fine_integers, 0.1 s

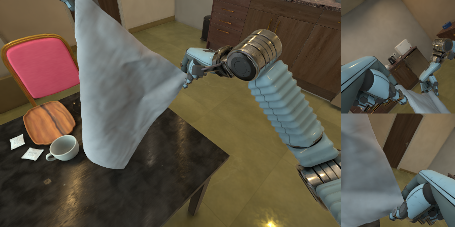R 565 -15 1063, 0 25 -97, 94 33 9, 0, tips 18 75 126, 19 89 126, 7 69 67, -10 64 58, -22 62 51. L 493 204 1291, 13 -25 -96, -45 85 -28, 0, tips 18 -80 126, 18 -93 127, 6 -63 72, -10 -65 58, -22 -63 51. Head 3 46. Camera 119 4 1378, 69 4 -72, 5 -100 0
56496,-1533,106346,-17186,-24416,-3096,0,1791,7454,12588,1893,8876,12596,712,6901,6667,-951,6411,5782,-2191,6234,5122,49295,20425,129068,-7309,29597,-4232,0,1848,-7994,12621,1801,-9332,12737,598,-6274,7225,-999,-6458,5777,-2217,-6282,5063,527,8026

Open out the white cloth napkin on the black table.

56493,-1501,106340,-17177,-24420,-3094,30,1785,9261,11791,2274,6910,11806,714,6879,6610,-1027,6376,5799,-2128,6227,5099,49282,20451,129073,-7320,29596,-4229,0,1793,-10164,11593,2238,-6955,11719,746,-6373,7093,-1035,-6470,5803,-2132,-6253,5079,541,8029
